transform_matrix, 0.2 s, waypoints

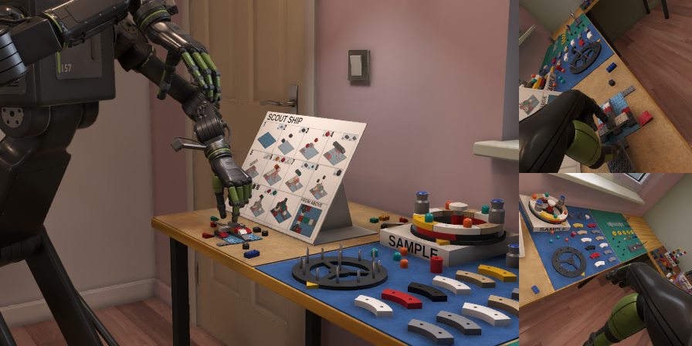R 491 -167 347, 0 0 -100, 100 0 0, 96, tips 15 -12 123, 21 106 124, 4 106 125, -13 107 122, -28 104 102. L 426 115 45, 4 -2 -100, -85 53 -4, 23, tips 15 -21 124, 15 -73 125, 6 -44 74, -10 -40 66, -22 -39 60. Base. Camera 1140 -1251 416, -41 89 -17, 91 42 -1
right matrix: 0.000 1.000 -0.001 0.491 1.000 0.000 0.002 -0.167 0.002 -0.001 -1.000 0.347; gripper: 0.096; thumb: 0.015 -0.012 0.123; index: 0.021 0.106 0.124; middle: 0.004 0.106 0.125; ring: -0.013 0.107 0.122; little: -0.028 0.104 0.102
left matrix: -0.526 -0.850 0.035 0.426 -0.850 0.526 -0.018 0.115 -0.003 -0.040 -0.999 0.045; gripper: 0.023; thumb: 0.015 -0.021 0.124; index: 0.015 -0.073 0.125; middle: 0.006 -0.044 0.074; ring: -0.010 -0.040 0.066; little: -0.022 -0.039 0.060
base: 0.000 0.000 0.000

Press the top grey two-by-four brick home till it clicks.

right matrix: 0.000 1.000 -0.002 0.494 1.000 0.000 0.001 -0.166 0.001 -0.002 -1.000 0.346
left matrix: -0.520 -0.854 0.005 0.425 -0.854 0.520 0.008 0.112 -0.009 0.000 -1.000 0.048; index: 0.014 -0.074 0.126; little: -0.021 -0.039 0.060
